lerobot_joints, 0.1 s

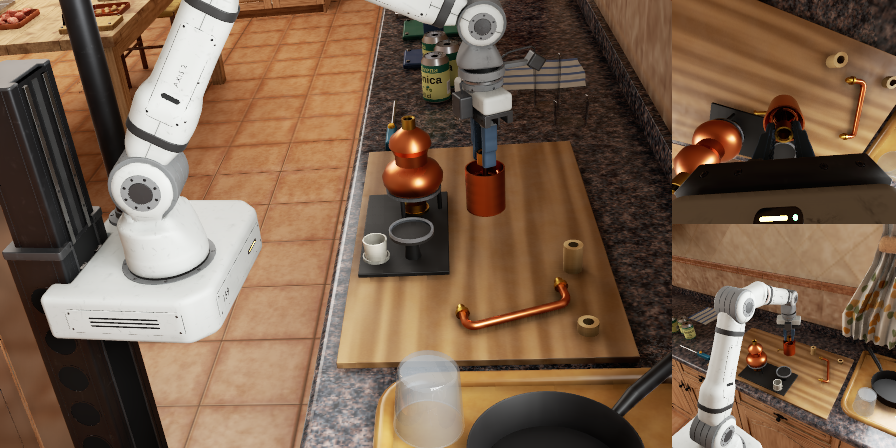R joints -9 25 92 0 63 -20, 607 83 182, 0 0 -100, 48 -88 0, 24. Torso joints 520. Camera 683 -1153 784, -23 84 -50, 97 20 -11
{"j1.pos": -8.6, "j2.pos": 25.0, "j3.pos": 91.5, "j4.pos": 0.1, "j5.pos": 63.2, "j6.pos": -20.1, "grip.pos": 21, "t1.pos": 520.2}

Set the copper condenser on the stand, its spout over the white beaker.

{"j1.pos": -8.1, "j2.pos": 22.8, "j3.pos": 94.4, "j4.pos": 0.1, "j5.pos": 62.5, "j6.pos": -30.6, "grip.pos": 13, "t1.pos": 520.2}
